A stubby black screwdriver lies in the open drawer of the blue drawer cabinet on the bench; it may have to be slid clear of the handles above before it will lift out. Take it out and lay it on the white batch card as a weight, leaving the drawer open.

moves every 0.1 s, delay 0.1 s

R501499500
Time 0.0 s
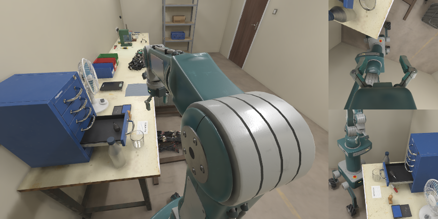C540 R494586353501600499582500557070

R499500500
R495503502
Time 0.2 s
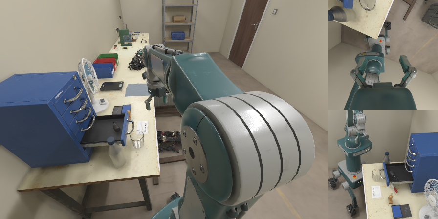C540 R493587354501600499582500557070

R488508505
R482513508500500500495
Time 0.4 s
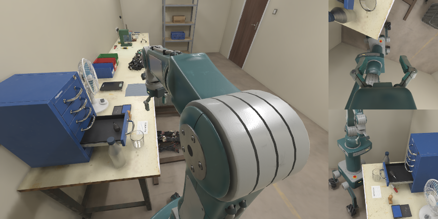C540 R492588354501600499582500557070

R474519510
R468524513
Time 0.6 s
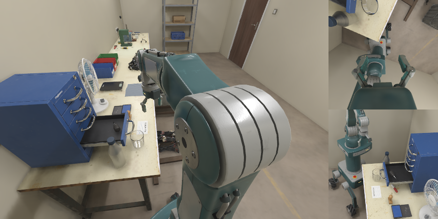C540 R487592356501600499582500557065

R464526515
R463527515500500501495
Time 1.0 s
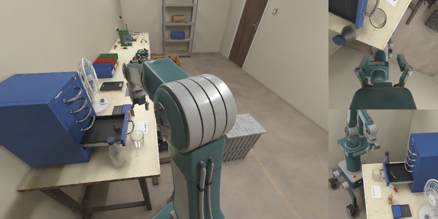C540 R471604363501600499582500557060

R462527516
R463527515501500501495
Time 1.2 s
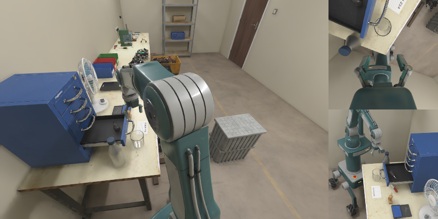C540 R462612366501600499582500558060

R463527515
R463527515500500501494
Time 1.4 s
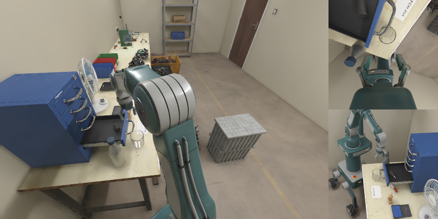C540 R454618370501600500582500558055

R463528516
R464527515
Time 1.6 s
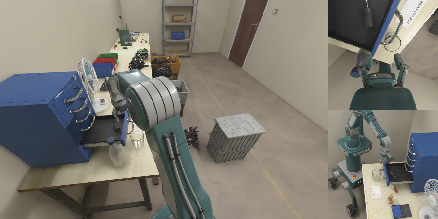C540 R446624373501600499582500558050

R467524514
R473520512501499501500
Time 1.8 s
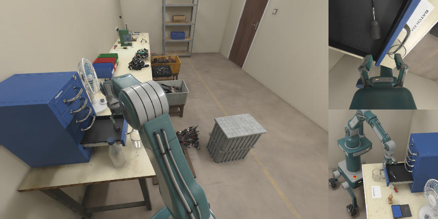C540 R440629376501600499582500558050

R480514508
R488508505
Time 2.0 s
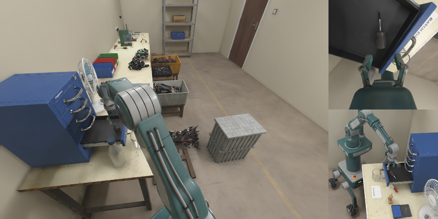C540 R433632382500600500581500559050

R495503503
hold
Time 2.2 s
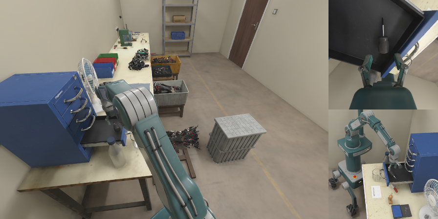C540 R429634383500600500581500559050

hold
hold
hold
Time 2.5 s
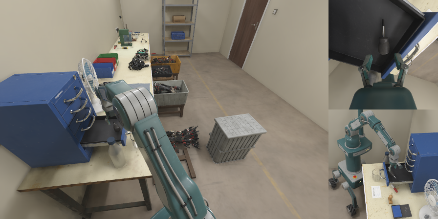C540 R429634384500600500581500559050

hold
R502497500
hold
R502497499
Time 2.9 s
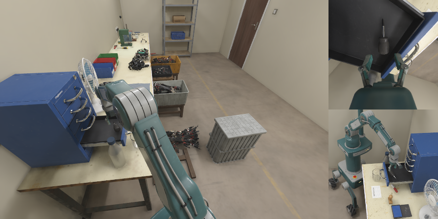C540 R429634384500600500581500559050

hold
hold
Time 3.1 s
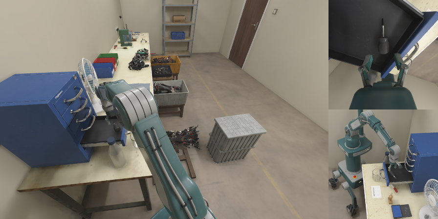C540 R429634384500600500581500559050

R500503502500501500503
R500508503
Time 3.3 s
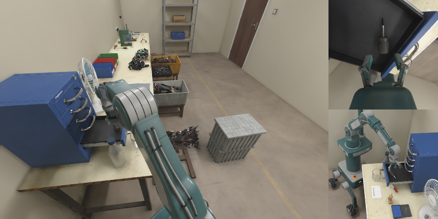C540 R429634384500600500581500559050

R500517503
R499524503500501500500
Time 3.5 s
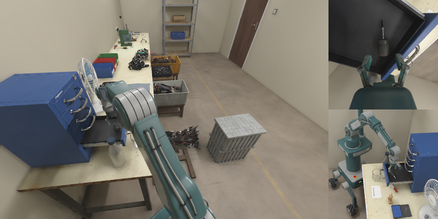C540 R429637385500600500581500558053

R500525503
R501520501
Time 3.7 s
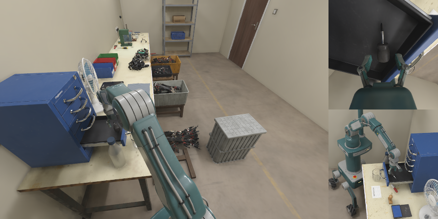C540 R428643385500600500582500558053

R501514500
R501509499
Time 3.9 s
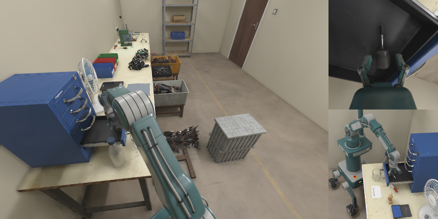C540 R428647385500600500582500558053

R501504499
hold
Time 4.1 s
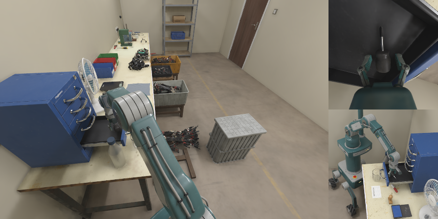C540 R428649385500600500582500558053

hold
R501498500500500500474
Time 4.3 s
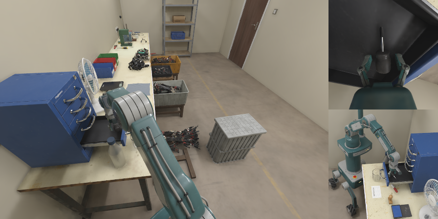C540 R428649385500600500582500558053

hold
hold
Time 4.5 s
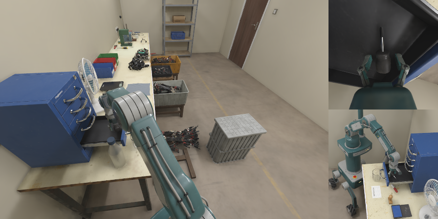C540 R428649385500600500582500558049

hold
hold
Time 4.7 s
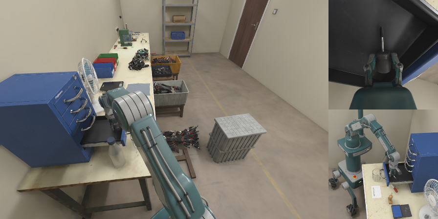C540 R428649385500600500582500558034

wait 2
R502499499500500500490
hold
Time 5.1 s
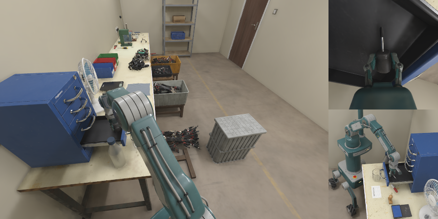C540 R428649385500600500582500558034

hold
R501499500
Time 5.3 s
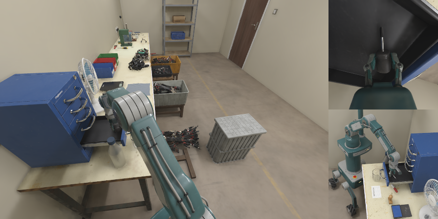C540 R428649385501600500582500558034

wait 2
R501494500
R501488500
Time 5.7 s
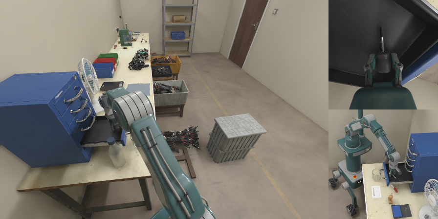C540 R428649385501600500582500558034

R501477500
R503468501500500501500
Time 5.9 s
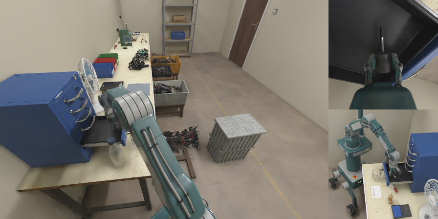C540 R428646385501600500582500558033

R511463506
R522464513
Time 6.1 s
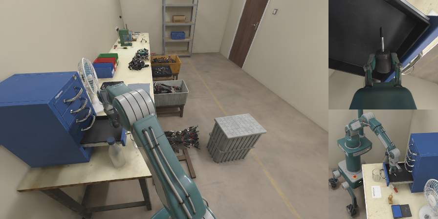C540 R429639386500600500582500558033

R532476521500502500500
R540489527500503500500
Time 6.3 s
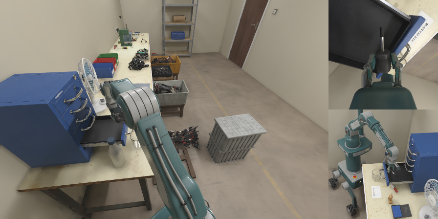C540 R435632390499600500582500557033

R543499529500503500500
R542504529
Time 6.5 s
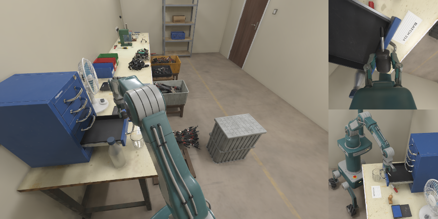C540 R444631396499600499583501555033

R540513527501502500500
R536522524501503500500
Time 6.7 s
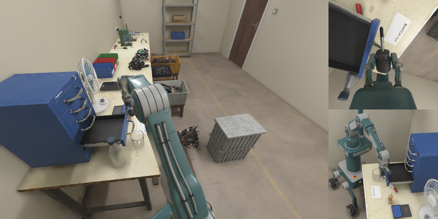C540 R452633403499600500584501554034

R528534518
R519542512500501500500
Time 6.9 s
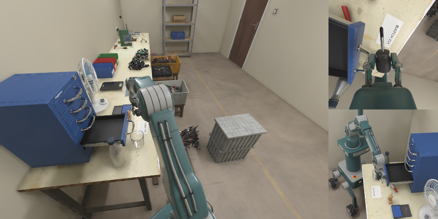C540 R460641403499600500586501551034

R510547505500501500500
R503545501501501500500
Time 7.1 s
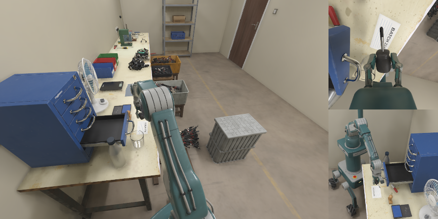C540 R463652406499600499586501551034

R501540499
R500532499
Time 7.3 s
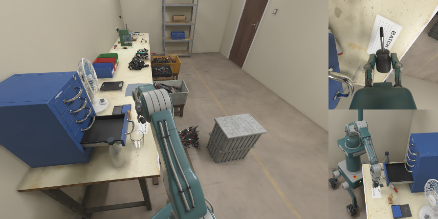C540 R464660406499600500586501550034

R500521499
R500512499
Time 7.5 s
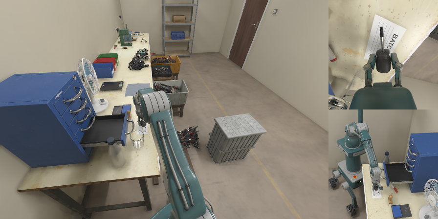C540 R464669406499600500586501550034

R500504499
hold
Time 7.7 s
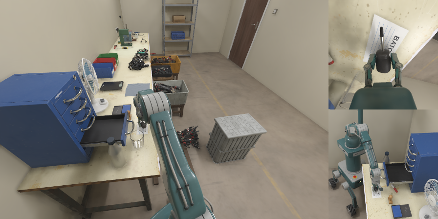C540 R464671406499600500586501550034

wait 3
R500498499
hold
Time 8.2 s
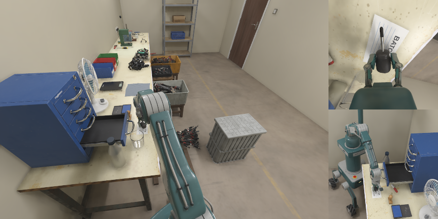C540 R463671406499600500586501550033

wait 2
R500499499
R500501499
R501503500
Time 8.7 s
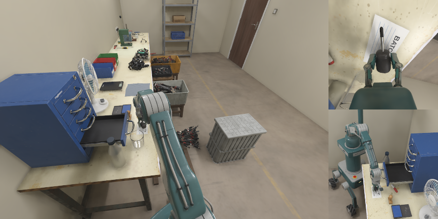C540 R463671406499600500586500550033

R501504500
R501503499
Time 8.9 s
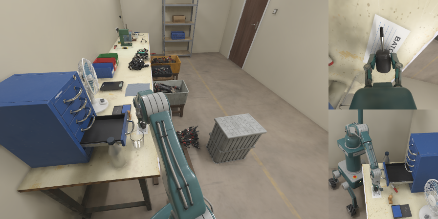C540 R463672406499600500586500550033

R500503499
R500504500
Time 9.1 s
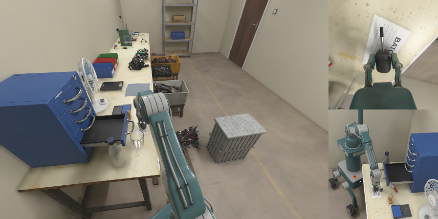C540 R463673406499600500586501550033

R500504500
R501502499
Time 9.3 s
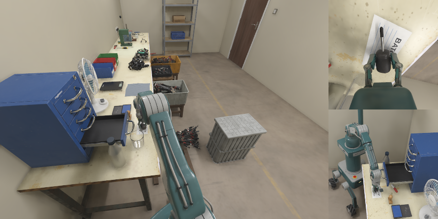C540 R463675406499600500586501550033

R501501499
R501501499
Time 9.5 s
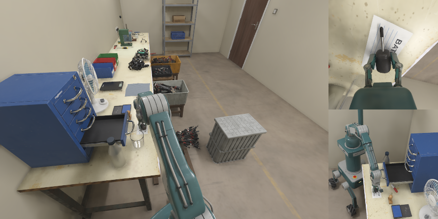C540 R463676406499600500586501550033

R501498499
hold
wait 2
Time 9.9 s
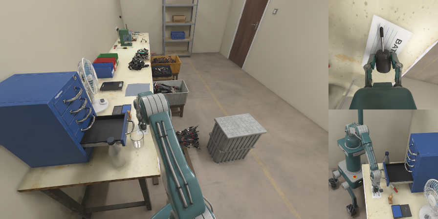C540 R463676406499600500586500550033

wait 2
R500498500500500500518
hold
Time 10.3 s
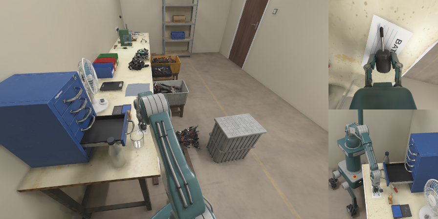C540 R463676406499600500586501550033

hold
R501499499
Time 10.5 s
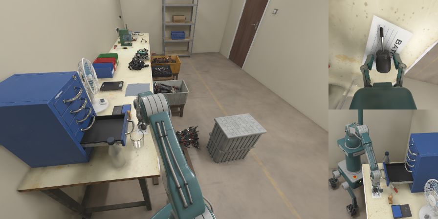C540 R463676406499600500586500550050

R501498499
R501494499
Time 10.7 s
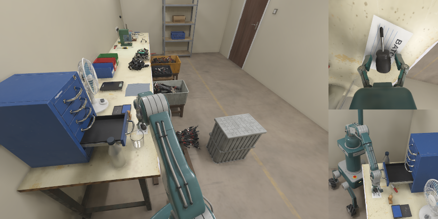C540 R463676406499600500586500550052

R500489499
R500482499
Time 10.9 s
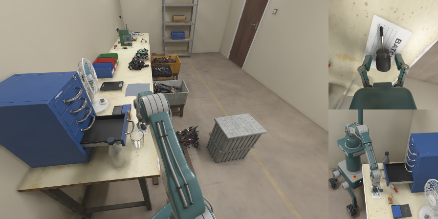C540 R463674406499600500586500550052

R500474500
R500465504
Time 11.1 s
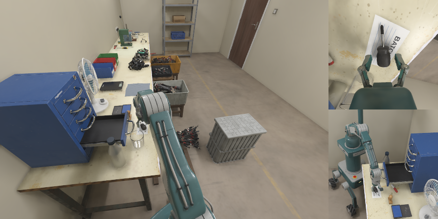C540 R463670406499600500586500550052

R500461508
R500464509
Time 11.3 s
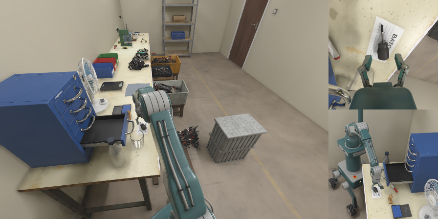C540 R463662407499600500586500550052

R500471508
R500479506
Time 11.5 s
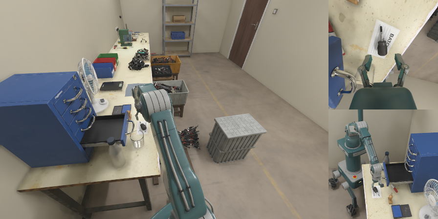C540 R463655409499600500586500550052

R500487504
R500494502
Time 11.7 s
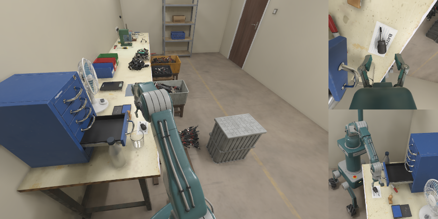C540 R463651410499600500586500550052

R501497500
hold
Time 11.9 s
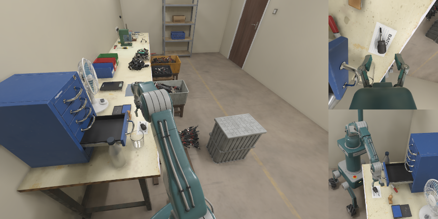C540 R463651411499600500586500550052

hold
hold
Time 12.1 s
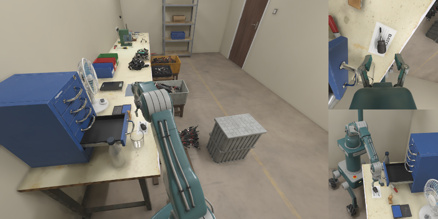C540 R463651411499600500586500550052

hold
hold
